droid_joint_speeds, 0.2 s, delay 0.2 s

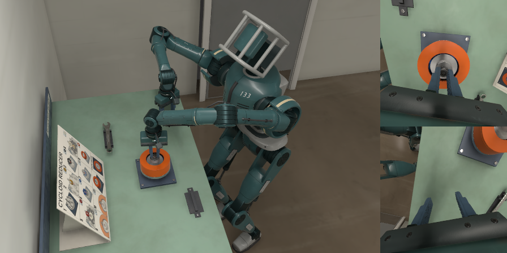R joints 118 52 -107 124 -73 85 -31, 358 -187 161, 0 0 -100, 98 18 0, 54. L joints 116 -4 -128 66 -47 70 115, 518 -29 118, 0 0 -100, 88 -47 0, 16. Torso joints 370. Base. Camera 1072 1039 1408, -41 -60 -68, -84 55 3

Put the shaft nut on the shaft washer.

[0.00, 0.01, 0.00, 0.00, 0.00, 0.00, 0.00, 0.51, -0.16, 0.13, 0.31, 0.03, -0.37, 0.15, -1.93, 1.00, 0.000, 0.000, 0.000, 0.00]
